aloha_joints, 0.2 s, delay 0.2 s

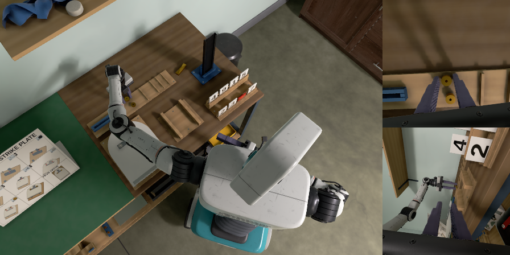R joints 21 32 -77 107 -7 11 -56, 301 144 102, 19 98 1, 1 1 -100, 22. L joints 45 68 -46 46 -102 81 34, 404 676 24, 0 0 -100, 87 -49 0, 34. Torso joints 332. Base. Camera -155 145 1388, 34 10 -94, 27 -96 -1
[0.789, 1.189, -0.797, 0.806, -1.786, 1.412, 0.588, 0.27, 0.371, 0.551, -1.336, 1.860, -0.123, 0.190, -0.975, 0.17, 0.332, 0.000, 0.000, 0.000]

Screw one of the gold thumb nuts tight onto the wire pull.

[0.789, 1.189, -0.797, 0.806, -1.786, 1.413, 0.588, 0.00, 0.371, 0.552, -1.336, 1.860, -0.123, 0.190, -0.975, 0.17, 0.332, 0.000, 0.000, 0.000]
